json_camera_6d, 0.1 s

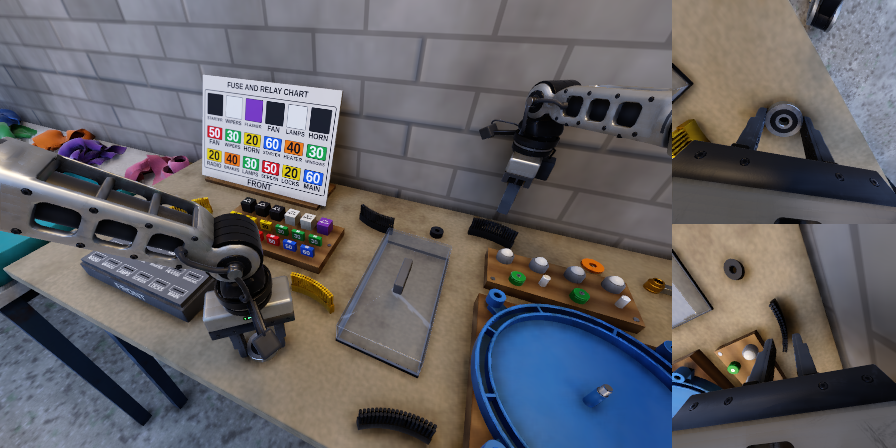R 359 -42 606, 0 78 63, 58 -51 63, 24. L -117 189 455, 0 78 63, -96 17 -22, 47. Base. Camera 446, 0 -78 -63
{"right": {"position": [0.359, -0.042, 0.606], "rotation": [-0.811, -0.367, 0.455, 0.585, -0.509, 0.632], "gripper": 0.024}, "left": {"position": [-0.117, 0.189, 0.455], "rotation": [0.277, 0.602, -0.749, -0.961, 0.172, -0.218], "gripper": 0.047}, "base": [0.000, 0.000, 0.000]}

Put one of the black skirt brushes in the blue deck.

{"right": {"position": [0.357, -0.022, 0.622], "rotation": [-0.817, -0.363, 0.449, 0.577, -0.511, 0.636], "gripper": 0.024}, "left": {"position": [-0.115, 0.167, 0.438], "rotation": [0.281, 0.602, -0.747, -0.960, 0.175, -0.221], "gripper": 0.037}, "base": [0.000, 0.000, 0.000]}
